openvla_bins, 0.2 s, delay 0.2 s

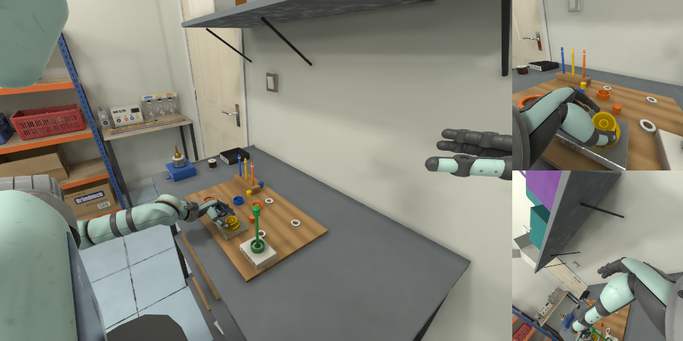R 189 -21 228, -74 -25 62, 67 -32 67, 81, tips 13 -10 103, 18 89 104, 3 90 105. L -88 160 754, 79 60 16, -22 52 -82, 28, tips 15 -12 105, 13 -68 105, 5 -38 53. Base. Camera 548, -3 -88 -48

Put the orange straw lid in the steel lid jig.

128 128 128 128 128 128 255 128 128 128 128 128 128 128 128 128 139 108 151 124 116 131 161 128 128 128 128 128 128 128 127 130 128 128 128
